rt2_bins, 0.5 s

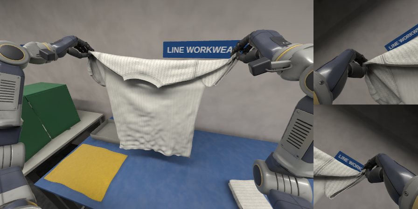R 573 -146 732, 88 24 -42, 40 11 91, 0, tips 11 52 119, 21 58 126, 3 61 126, -12 53 122, -28 54 109. L 574 455 732, 85 -18 -50, -49 10 -87, 0, tips 17 -53 119, 23 -62 127, 4 -56 125, -13 -50 122, -27 -53 109. Base. Head 14 27. Camera 123 23 751, 86 22 -46, 24 -97 0

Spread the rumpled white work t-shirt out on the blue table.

0 129 129 128 128 128 128 255 128 128 128 128 128 128 128 128 128 128 128 128 128 128 128 129 129 127 128 128 128 255 128 128 128 128 128 128 128 128 128 128 128 128 128 128 128 128 128 128 128 128
